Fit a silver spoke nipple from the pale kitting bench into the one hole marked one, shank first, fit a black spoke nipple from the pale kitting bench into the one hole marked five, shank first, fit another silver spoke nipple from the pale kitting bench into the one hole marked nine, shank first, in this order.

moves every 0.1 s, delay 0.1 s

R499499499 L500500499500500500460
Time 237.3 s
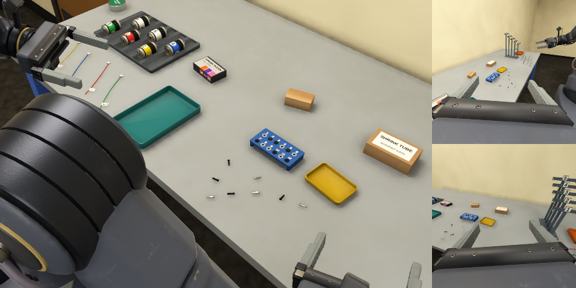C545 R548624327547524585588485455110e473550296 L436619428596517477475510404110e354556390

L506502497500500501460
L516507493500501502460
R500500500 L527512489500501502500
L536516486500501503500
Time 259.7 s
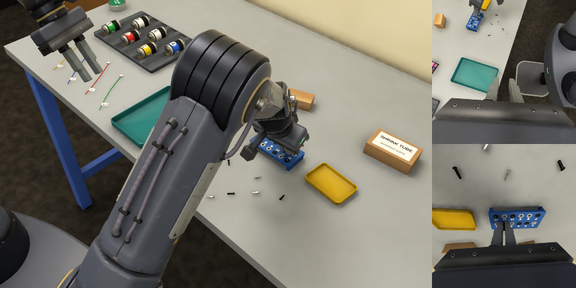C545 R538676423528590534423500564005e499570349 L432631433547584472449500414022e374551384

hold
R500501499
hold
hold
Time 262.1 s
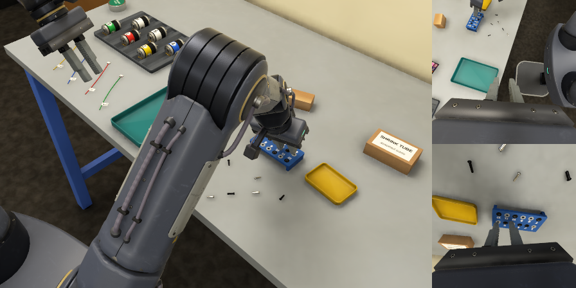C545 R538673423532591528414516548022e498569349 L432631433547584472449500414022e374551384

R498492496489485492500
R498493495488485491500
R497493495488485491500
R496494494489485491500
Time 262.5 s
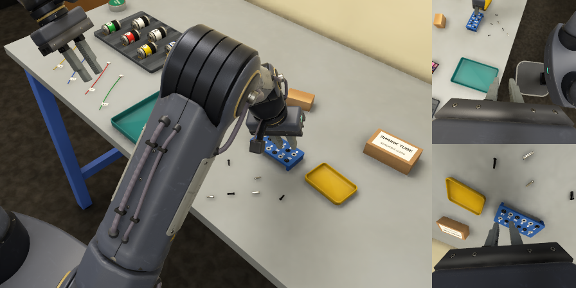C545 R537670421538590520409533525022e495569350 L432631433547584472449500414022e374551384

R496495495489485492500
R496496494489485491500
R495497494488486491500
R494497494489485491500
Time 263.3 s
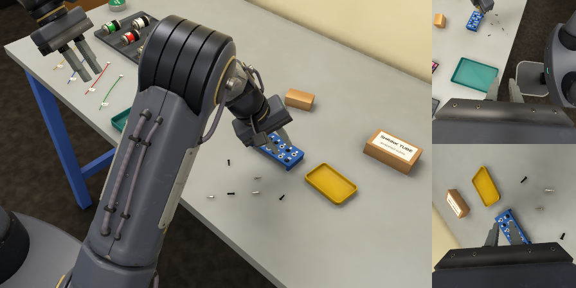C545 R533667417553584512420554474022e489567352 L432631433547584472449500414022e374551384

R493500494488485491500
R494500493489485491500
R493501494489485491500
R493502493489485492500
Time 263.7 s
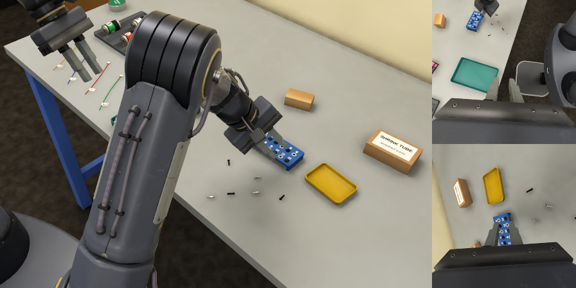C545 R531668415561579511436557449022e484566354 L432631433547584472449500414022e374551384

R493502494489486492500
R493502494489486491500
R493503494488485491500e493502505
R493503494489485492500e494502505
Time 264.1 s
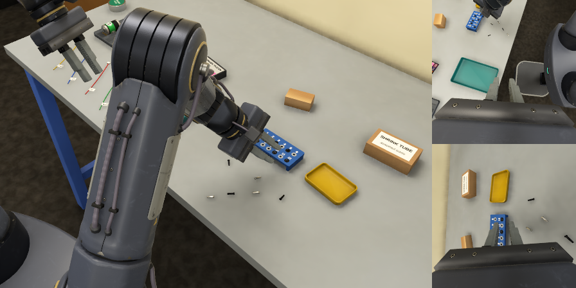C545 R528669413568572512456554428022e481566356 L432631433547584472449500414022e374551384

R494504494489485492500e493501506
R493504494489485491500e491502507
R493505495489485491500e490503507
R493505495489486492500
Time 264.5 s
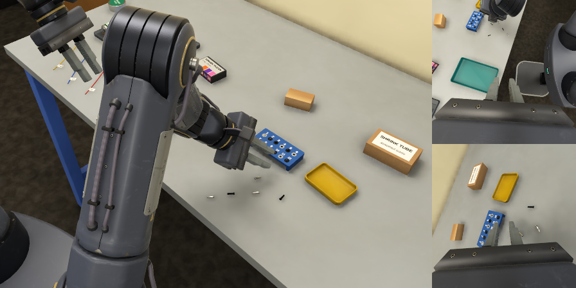C545 R525671411573566517479545413022e477567358 L432631433547584472449500414022e374551384

R494504495489486492500
R494505495488485491500
R494506496489485491500
R494506497489485492500
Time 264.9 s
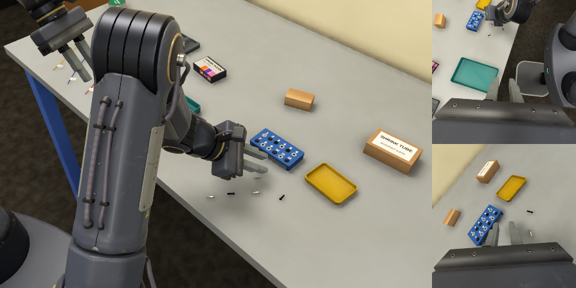C545 R523673409577560522503531405022e473568361 L432631433547584472449500414022e374551384

R495506496489485492500
R496506497489485491500
R496506497489485491500
R496506498489486492500
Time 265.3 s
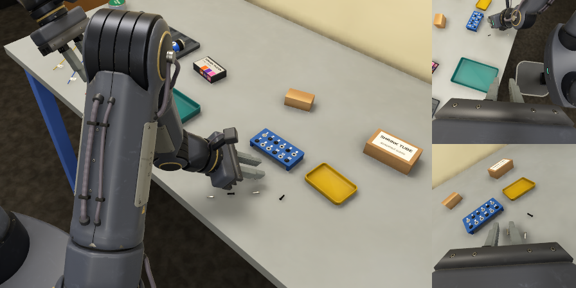C545 R521676408578554530526514405022e470571364 L432631433547584472449500414022e374551384

R497505498491488494500
R498504498493491495500
R499501499
R499500499499498499500
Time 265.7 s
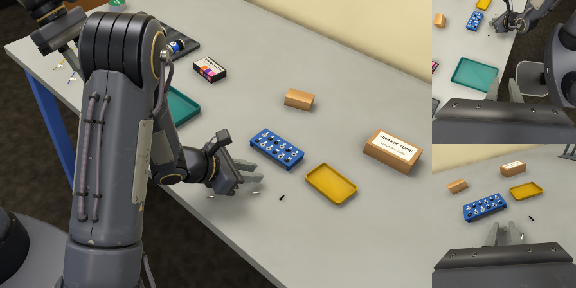C545 R520678408578552535540501409022e469572366 L432631433547584472449500414022e374551384

hold
R500499499
R500499499500501500500
R501502499500504500500
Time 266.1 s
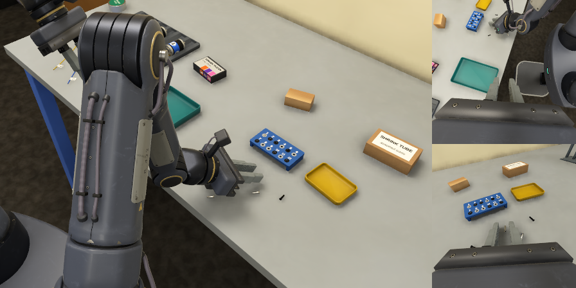C545 R520678408578552536542500409022e468572366 L432631433547584472449500414022e374551384

R501504499500507500500
R501505499500506500500
R500505499
R500504498
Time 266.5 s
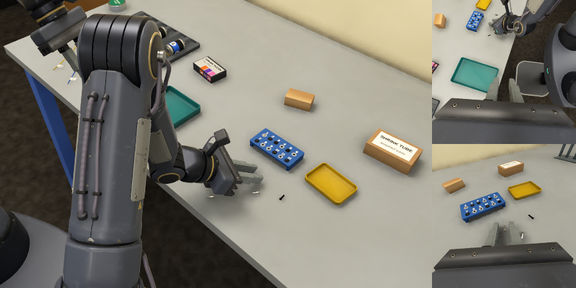C545 R520680408580552530535500406022e467574369 L432631433547584472449500414022e374551384

R500503499
R500499499
hold
hold
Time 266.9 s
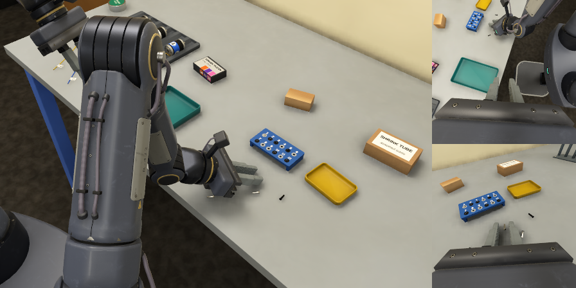C545 R520680408580552530535500406022e467575369 L432631433547584472449500414022e374551384

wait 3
R500500499500500500478
hold
hold
R500499499501500500500
hold
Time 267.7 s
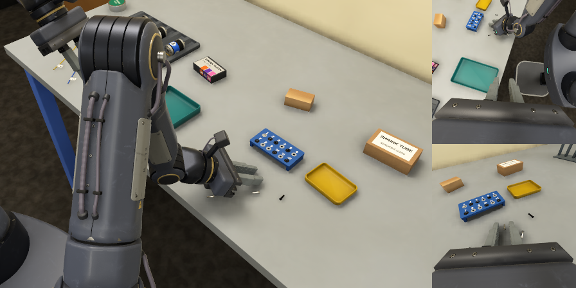C545 R520680408580552530535500406012e467575369 L432631433547584472449500414022e374551384

hold
hold
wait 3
R501495499501502504500
R501490499502505509500
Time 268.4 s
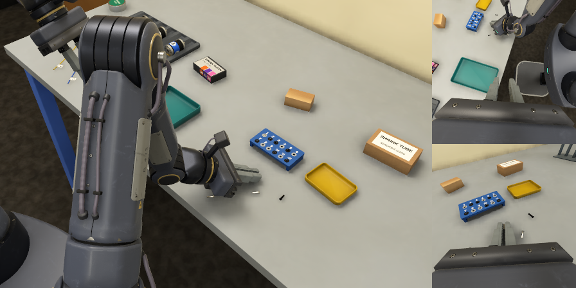C545 R520680408580552530535500406005e468574368 L432631433547584472449500414022e374551384

R502486500502507514500
R502485502502509516500
R503486503503509517500
R503487505504510517500
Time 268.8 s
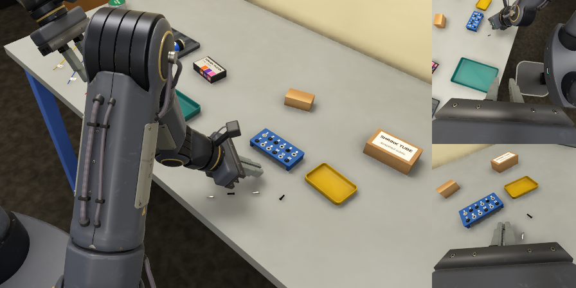C545 R521675409572566524524509403005e475566357 L432631433547584472449500414022e374551384

R504488505503509517500
R504489507503509517500
R505490508503509518500
R505492508503509517500
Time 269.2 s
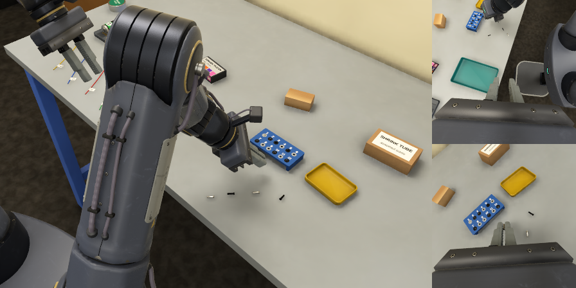C545 R523670411556581518507517402005e485563349 L432631433547584472449500414022e374551384

R505493508503510517500
R504494509503510517500
R504496509503509517500
R505497510504509517500
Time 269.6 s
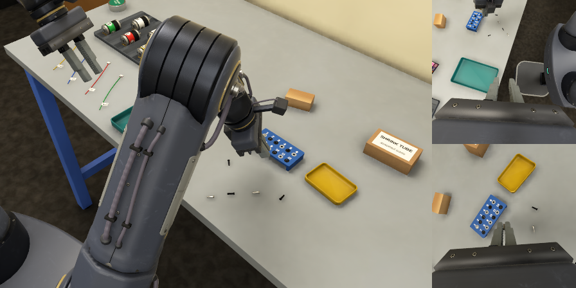C545 R525668415538591515490520403005e494565345 L432631433547584472449500414022e374551384

R505498510504510518500
R504499509503509517500
R503500509503509517500
R503501509503509517500
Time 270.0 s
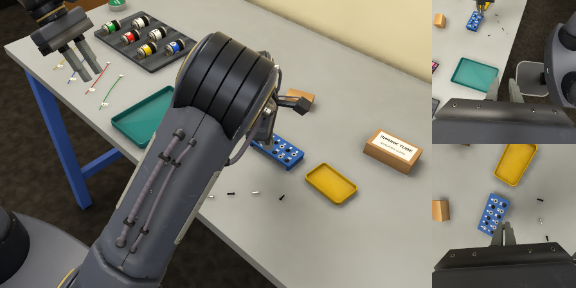C545 R526667419517597515472520406005e503570345 L432631433547584472449500414022e374551384

R504502509503510517500
R503504508503510517500
R502505507504509517500
R502506505504509517500
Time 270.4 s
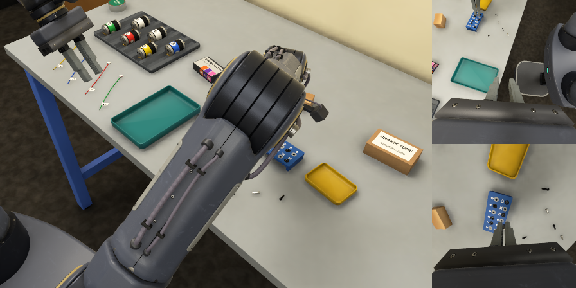C545 R528669423495598518455514412005e512577345 L432631433547584472449500414022e374551384

R502506504504509517500
R501507503503509517500
R500507502503509516500
R499507501502507513500
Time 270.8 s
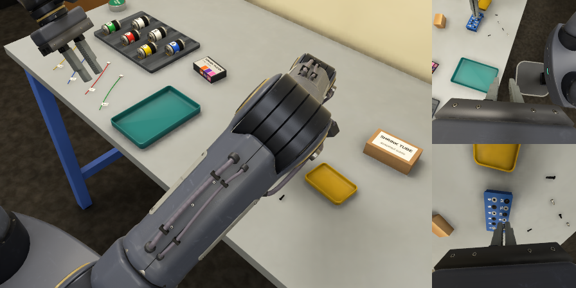C545 R529671425477594524443507418005e517582344 L432631433547584472449500414022e373551384

R499505500502505508500
R499502500501503505500
hold
hold
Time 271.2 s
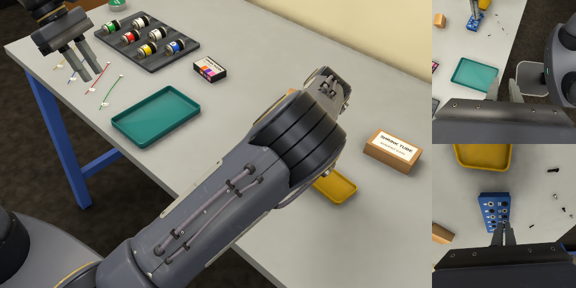C545 R529674425466590528436500423005e522587343 L432631433547584472449500414022e373551384

R499500499
R499502498
R500504498
R500504498
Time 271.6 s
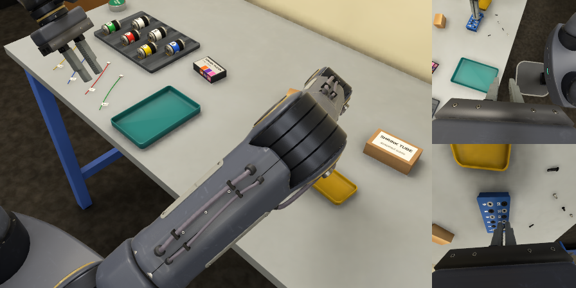C545 R528674425466590528436500423005e522587343 L432631433547584472449500414022e373551384

R500503499
R499502499
R499502500
R499502500
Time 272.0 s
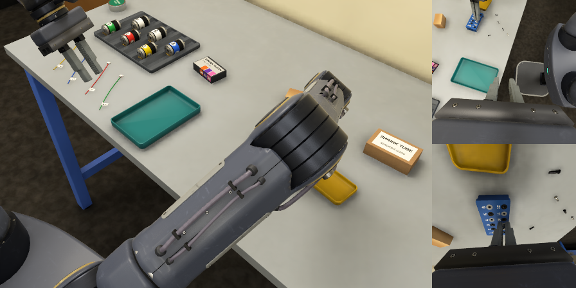C545 R528676425466590528436500423005e522588343 L432631433547584472449500414022e374551384

R500502500
hold
hold
hold
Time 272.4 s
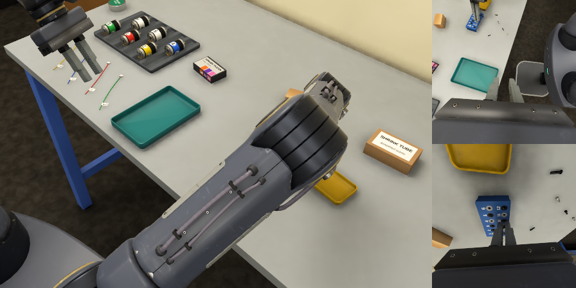C545 R529676425466590528436500423005e522588344 L432631433547584472449500414022e374551384

R499499499500500499517
hold
hold
hold
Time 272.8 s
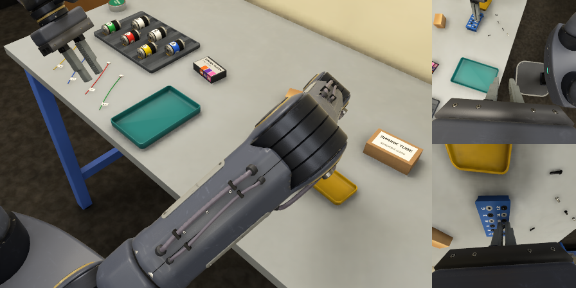C545 R528676425467590528436500423005e522588344 L432631433547584472449500414022e374551384

hold
hold
hold
hold
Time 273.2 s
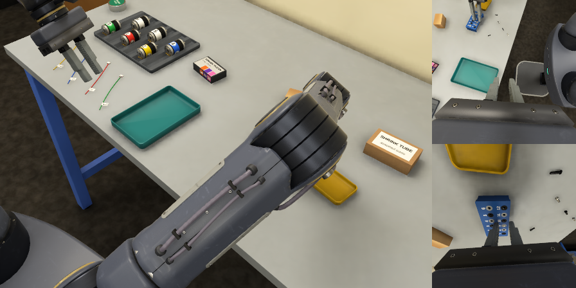C545 R528676425467590528436500423022e522588344 L432631433547584472449500414022e374551384

hold
R498484496
R495469491
R489457482
R485458475
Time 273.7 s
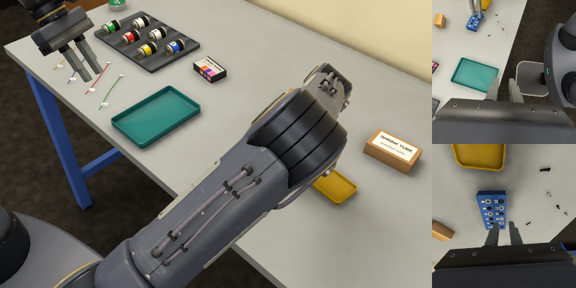C545 R527667422467590528436500423022e520581339 L432631433547584472449500414022e373551384

R486466476
R489478482
R493490490
hold
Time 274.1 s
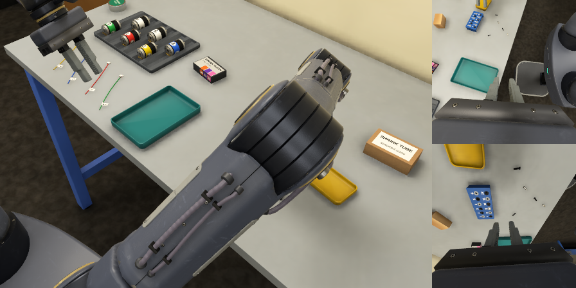C545 R522656414467590528436501423022e515573330 L432631433547584472449500414022e374551384

hold
hold
hold
hold
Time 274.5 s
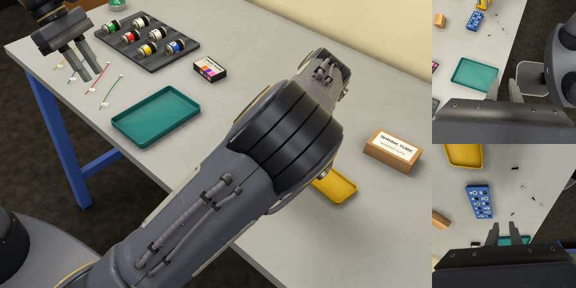C545 R522656414467590528436500423022e515573330 L432631433547584472449500414022e374551384

hold
hold
hold
hold
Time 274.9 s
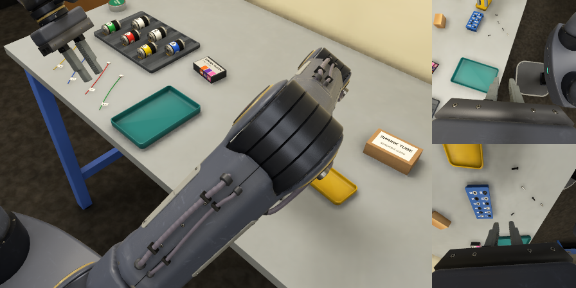C545 R522656414467590528436500423022e515573330 L432631433547584472449500414022e374551384

done
